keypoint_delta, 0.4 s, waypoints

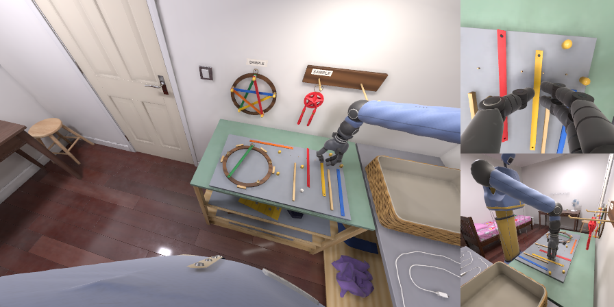R 551 819 597, 0 100 0, 97 0 -25, 9, tips 0 -16 177, 15 15 178, -15 15 178. Base. Camera 887, 0 78 62, 100 1 0

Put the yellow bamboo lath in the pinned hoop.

R500530501504500499495500501t500500500i500500500m500501500 B500500500
